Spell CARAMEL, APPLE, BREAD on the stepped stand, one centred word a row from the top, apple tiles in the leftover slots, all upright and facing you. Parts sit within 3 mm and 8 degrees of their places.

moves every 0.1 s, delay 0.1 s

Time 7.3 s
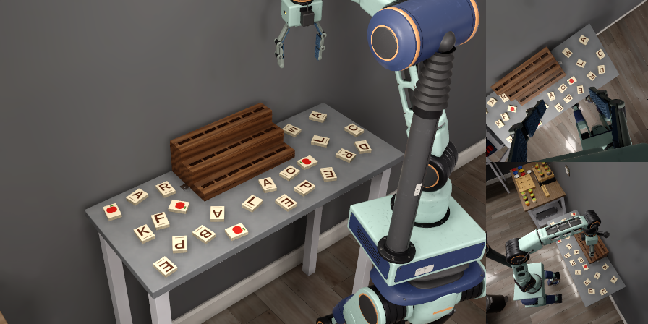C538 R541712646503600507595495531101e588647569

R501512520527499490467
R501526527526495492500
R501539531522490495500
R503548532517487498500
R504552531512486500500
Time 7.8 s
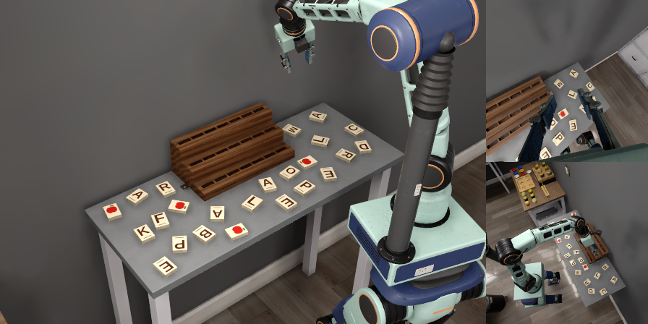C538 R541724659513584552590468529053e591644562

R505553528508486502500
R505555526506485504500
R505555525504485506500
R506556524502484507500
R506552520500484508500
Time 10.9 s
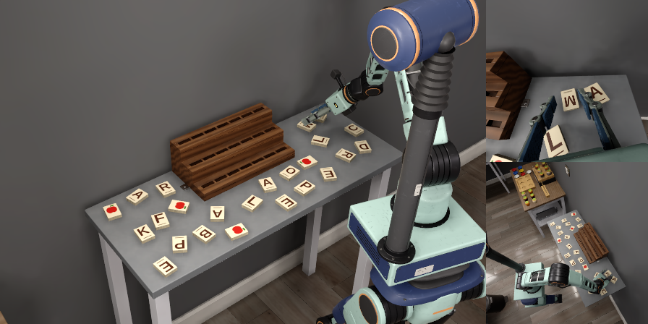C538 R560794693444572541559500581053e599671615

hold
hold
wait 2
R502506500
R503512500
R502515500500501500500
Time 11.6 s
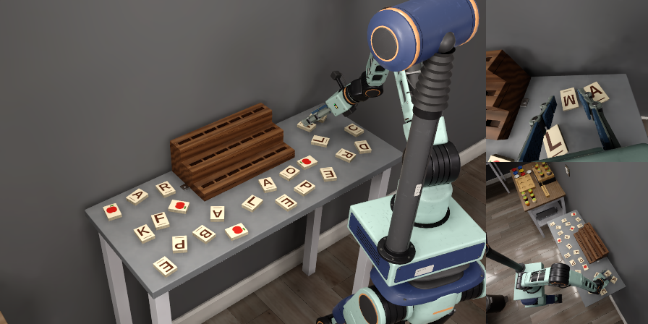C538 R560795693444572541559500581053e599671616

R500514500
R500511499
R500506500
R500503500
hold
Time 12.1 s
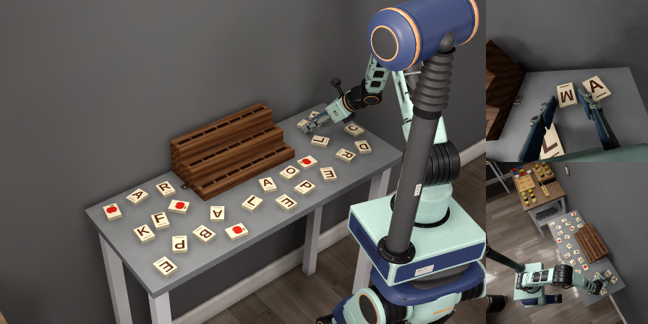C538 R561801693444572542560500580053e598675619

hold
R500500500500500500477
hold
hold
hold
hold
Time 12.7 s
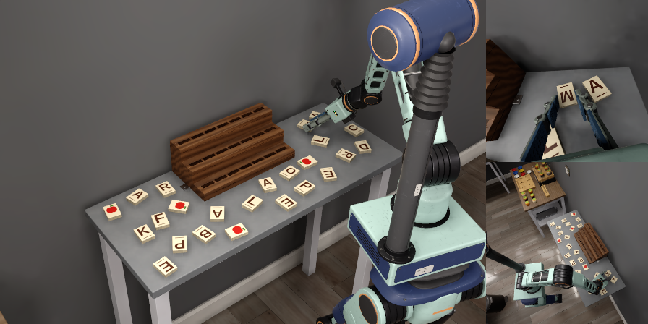C538 R561801694444572542560500580039e598676619

hold
hold
hold
R500494500
R500486499500501501500
R498477494499506504500
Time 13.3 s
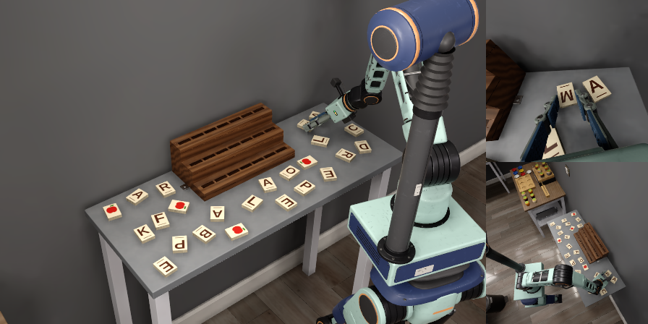C538 R561800694444572542560500580039e599675619

R496471489497513508500
R490471484494523513500
R485473481492531519500e489477473
R481475479490534522500e485480473
R477475478488534524500e485481472
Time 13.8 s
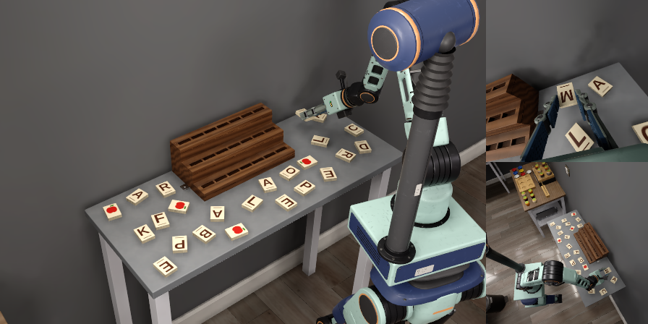C538 R557786687447565555581520556039e598664608

R473475478487532525500e486483471
R470475478487531526500e487485470
R467475477486531527500
R466476477486530527500
R464477479485528527500
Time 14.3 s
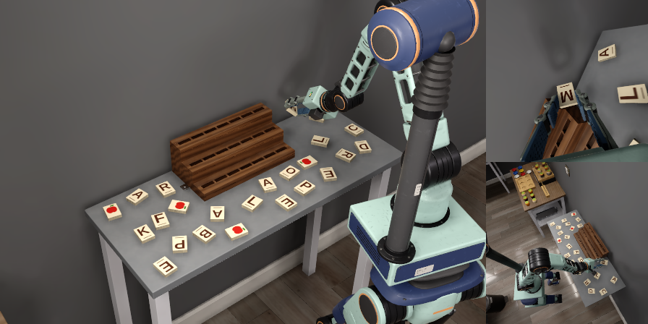C538 R543774676455557569578562500039e590654591

R463479480484527528500
R463481482483527529500
R463482483482527529500
R462484484480527530500
R465487487479526531500
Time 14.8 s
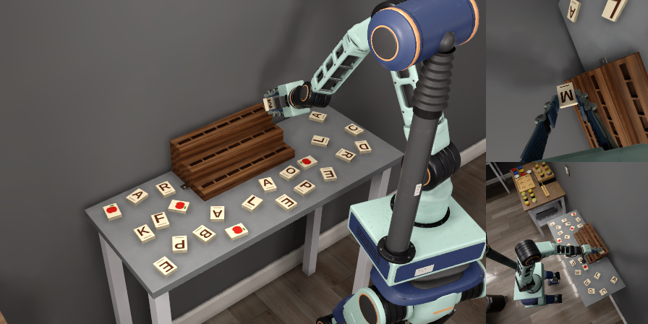C538 R521761664464557573516581444039e586650579

R467491490478526531500
R470494493477526531500
R474497495477525531500
R479500499477524530500
R482504502478520526500
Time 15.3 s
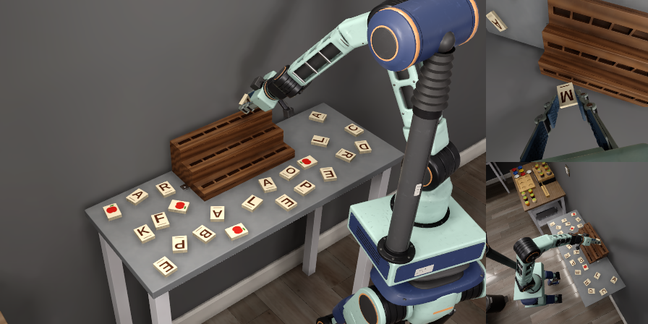C538 R504757659462566565444540428039e584651578

R486509505482515520500
R491511505489509512500
R496509503
R498505501500501501500
hold
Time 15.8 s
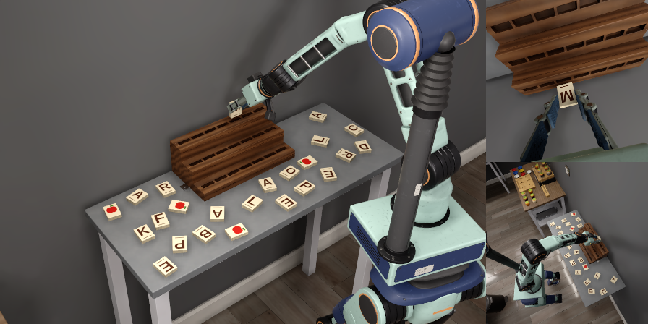C538 R498761660456570557421500439039e583654584

R500500500500500500500
R501500500
hold
hold
hold
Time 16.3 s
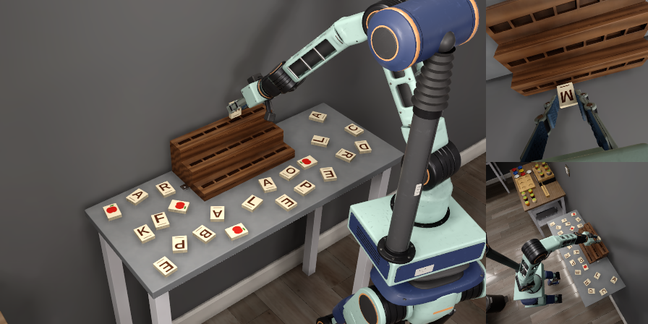C538 R497761660456569557421500439039e582654585

hold
R500502501499501500500
R500504502
R499505501500501500500
R500505500
R500504500
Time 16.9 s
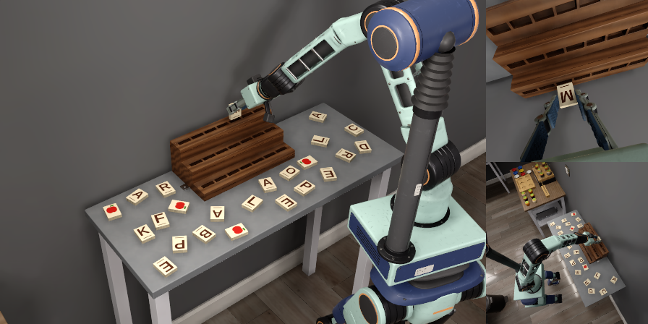C538 R497763661457570557420500440039e582655586

R500504500
R500505500
R500505500
R500505500
R500505500
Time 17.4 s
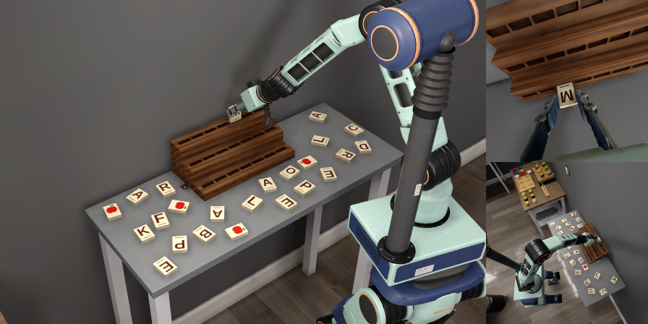C538 R497766661457570558420500440039e581656587

R500505500
R500504500
R500505500
R500504500
hold
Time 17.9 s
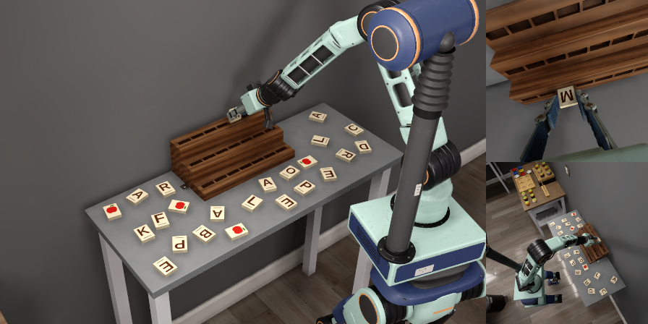C538 R497768661457570558420500440039e580657589

hold
R500500500500500500514
hold
hold
hold
hold
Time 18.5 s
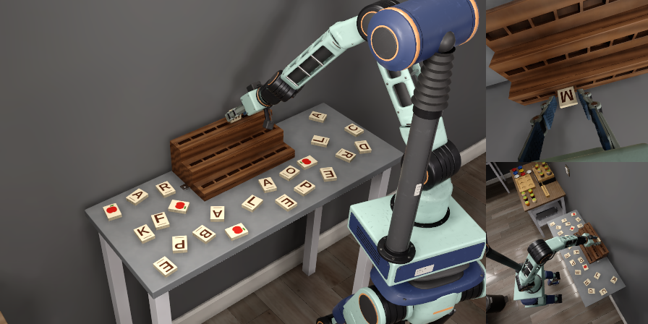C538 R497768661457570558420500440053e580657590

hold
R503496497
R507491494
R517485491499499500500
R527484493498497501500
R535491500496496501500
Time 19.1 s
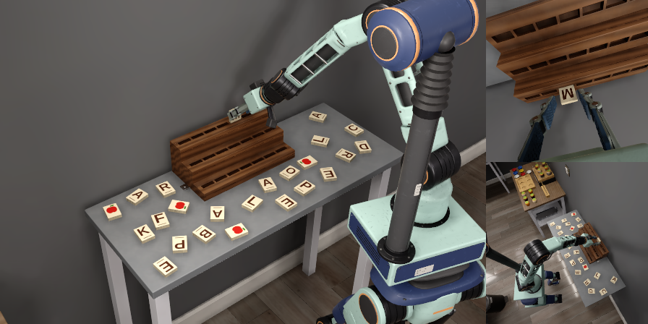C538 R501765659457570557420500440053e584654586

R538500507495495500500
R540505510495494500500
R548509514494494499500
R553511518493495498500
R555514520493495496500
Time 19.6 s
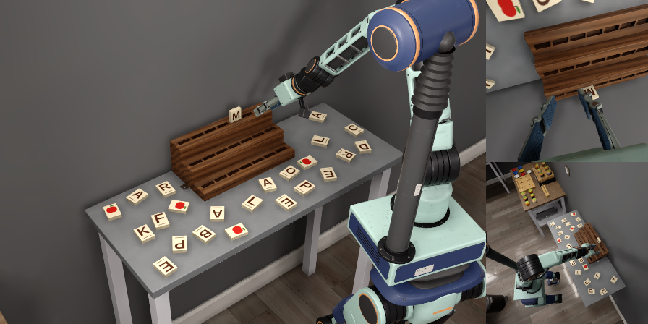C538 R522764662452574547426494433053e603650589

R556515521494496495500
R557516521494497495500e522506511
R557518522493498494500e516508513
R557519522492498492500e507509514
R555520522492499491500
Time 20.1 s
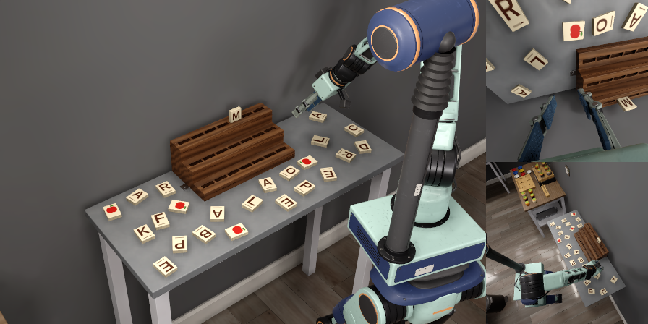C538 R553773673456583533430492429053e618654596

R554520523491500489500
R555521524490501487500
R551522523489502484500
R548523522487503482500e479526530
R536522519487504481500e476529531
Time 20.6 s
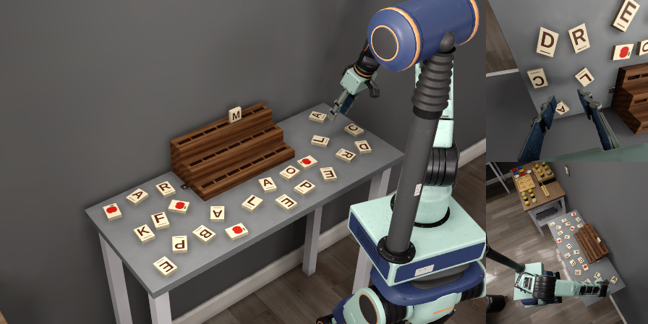C538 R583784685475595516429493430053e614662608

R525519514489505482500e473529526
R512515508493504488500e478522518
R503513503497502494500e488513510
R501508501
hold
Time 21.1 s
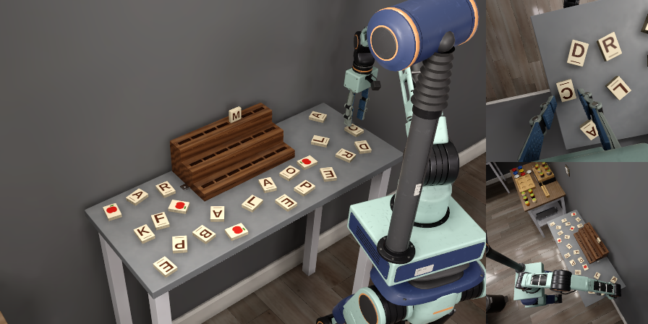C538 R596793691499600499424499435053e604674620

R499500500
hold
hold
hold
hold
R499506500
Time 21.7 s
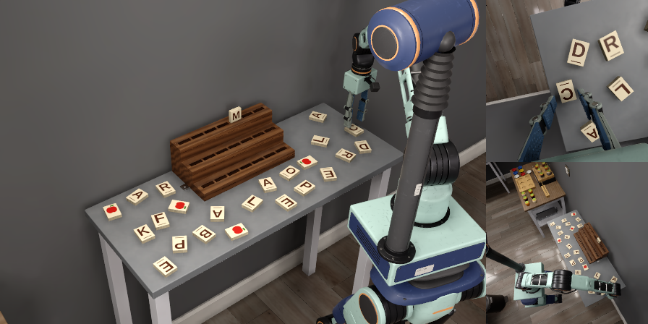C538 R595794692500600500424500435053e604675620

R498512501
R498515501
R499514501
R500511500
R500506500
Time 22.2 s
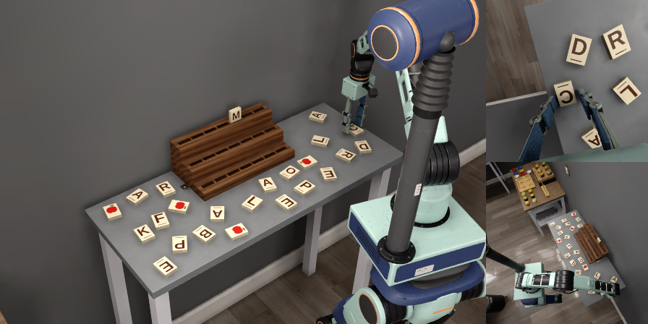C538 R595801692500600500424500435053e603678622

hold
R500501500
R500500500500500500477
hold
hold
hold
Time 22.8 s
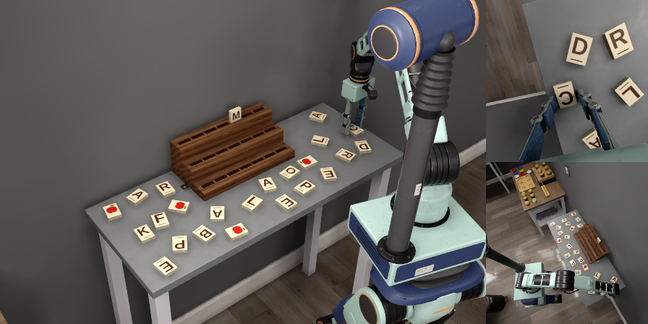C538 R595802692500600500424500435050e603679623

hold
hold
hold
hold
R501494500
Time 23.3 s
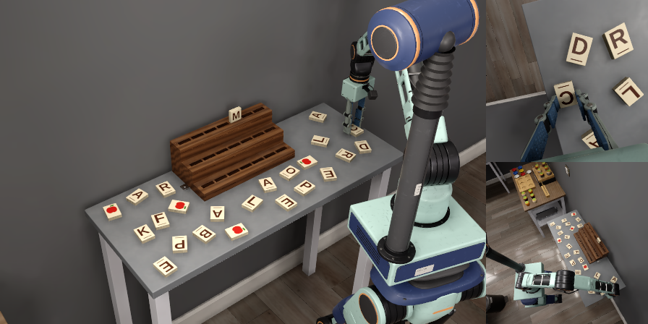C538 R595802692500600500424500435039e603679623

R499487499501500500500
R490479495504500502500
R478474489507500505500
R464472482512500509500
R454475477515501512500
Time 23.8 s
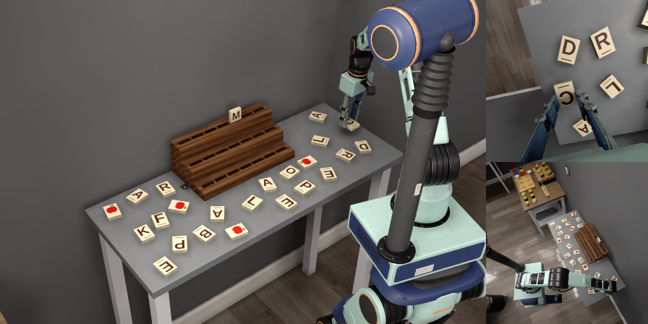C538 R590793690496600506424501435039e603671616

R448478474516501513500
R446480473514500513500
R445482473513500512500
R444482474512500511500
R444483474512500510500
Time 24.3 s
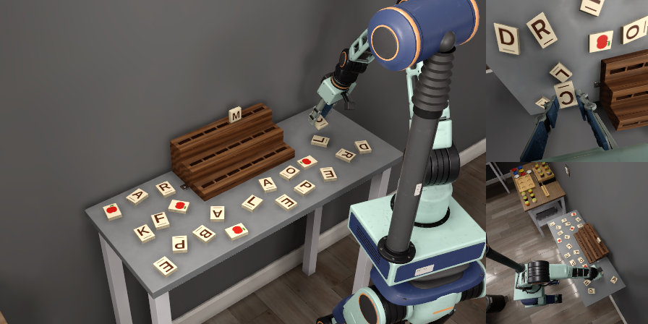C538 R560781675473590536422502437039e604655597

R442484473511500510500
R443485473511500509500
R444486475511500509500
R443487474511500509500e476500489
R441486474511500509500e472503490
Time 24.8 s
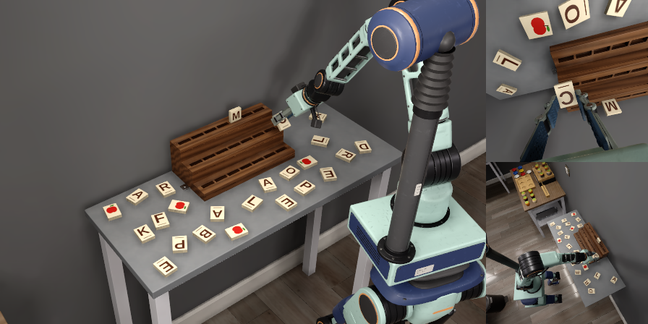C538 R529772660459574554422502438039e598651588

R441487474511500509500
R443488475511501509500
R441488474511500510500
R442489475512500510500
R443491476513500511500
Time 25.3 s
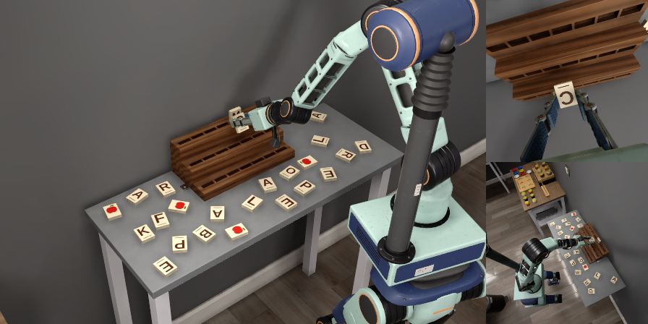C538 R497765646449553568421502439039e581654585

R443492476515500512500
R443494476517500514500
R446497478518500515500e444546497
R454501483518500515500
R466505489516500513500
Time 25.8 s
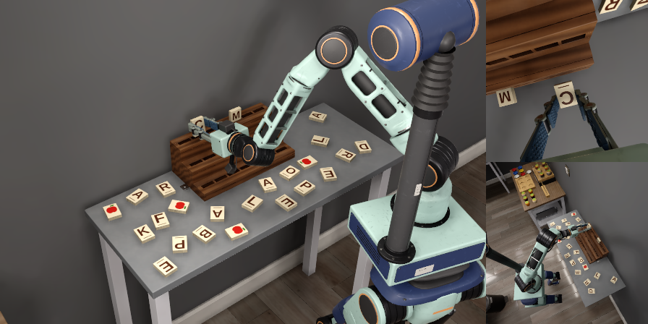C538 R467762634441518579420501440039e555672586

R480509495511499509500
R491511500505499504500
R498506502
hold
hold
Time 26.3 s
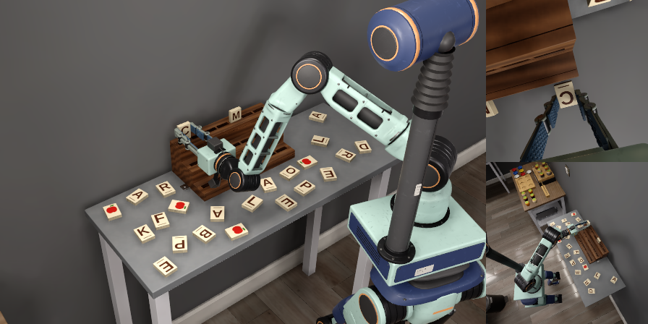C538 R459766632440500580420500440039e542689585

hold
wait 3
R500501500
R499503499501499500500
R499504499
R500504499
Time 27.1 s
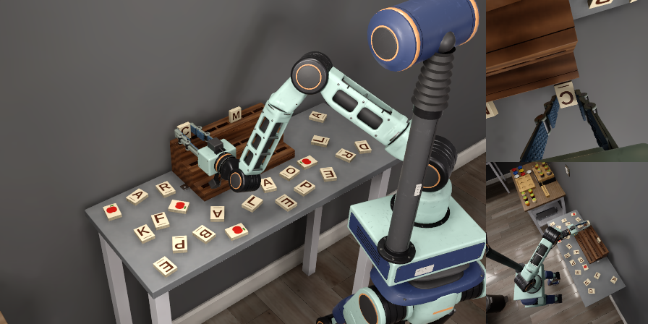C538 R459767632439500579421500439039e542689585

R500504500
R500505500
R500505500
R500504500
R500505500
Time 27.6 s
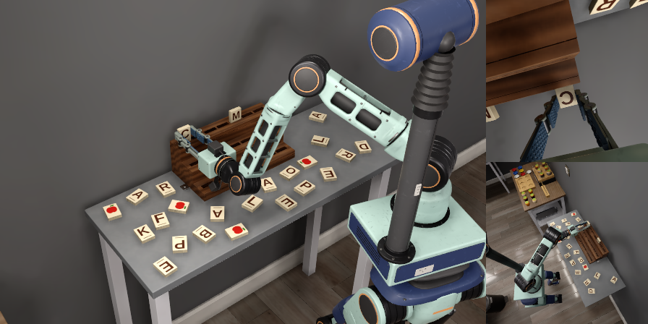C538 R459769632439500579421501439039e541691585

R500505500
R500505500
R500505500
hold
R500501500
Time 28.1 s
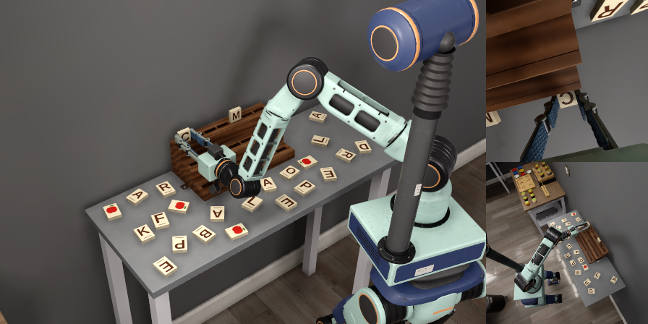C538 R459772632439500579421501439039e540694586

hold
hold
R500501500500500500514
hold
hold
hold
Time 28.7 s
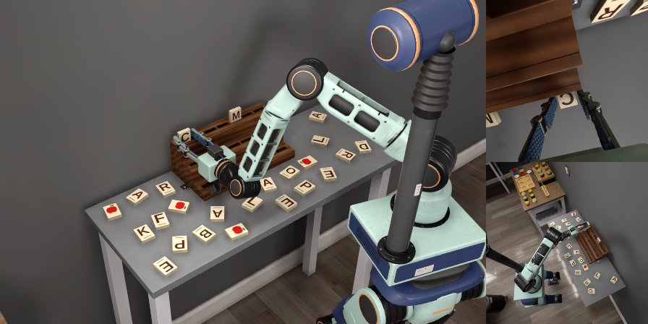C538 R459772632439500579421501439050e540694586

hold
hold
R504499496
R508498490
R513497479498498496500
R515498471495496492500
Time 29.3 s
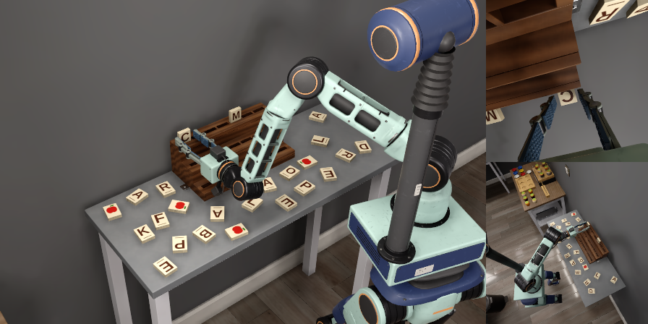C538 R461772629439501579421501439053e540693585

R512502466490492484500
R505509465486489477500e529454490
R499514463485486474500
R495518460485484474500
R492522462484483475500
